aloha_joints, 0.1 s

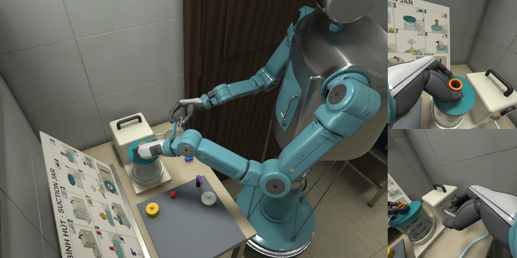R joints 20 10 -40 99 -18 -45 108, 542 -3 920, 47 73 -50, 84 -54 0, 30, tips 15 24 124, 21 70 125, 4 70 126. L joints 30 14 -17 88 15 -49 70, 641 165 946, 43 -63 -64, -83 -56 0, 23, tips 15 -20 124, 15 -72 125, 6 -45 63. Torso joints 356. Base. Camera 419 806 1687, 4 -71 -70, -100 -7 1
[0.524, 0.248, -0.292, 1.539, 0.257, -0.862, 1.218, 0.24, 0.015, -0.020, 0.124, 0.015, -0.072, 0.125, 0.006, -0.045, 0.063, 0.341, 0.174, -0.703, 1.722, -0.311, -0.777, 1.891, 0.31, 0.015, 0.024, 0.124, 0.021, 0.070, 0.125, 0.004, 0.070, 0.126, 0.356, 0.000, 0.000, 0.000]

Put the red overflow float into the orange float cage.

[0.525, 0.248, -0.292, 1.542, 0.258, -0.865, 1.218, 0.33, 0.015, -0.014, 0.124, 0.015, -0.079, 0.125, 0.006, -0.044, 0.068, 0.341, 0.174, -0.703, 1.722, -0.311, -0.777, 1.891, 0.32, 0.015, 0.025, 0.124, 0.021, 0.070, 0.125, 0.004, 0.070, 0.126, 0.356, 0.000, 0.000, 0.000]
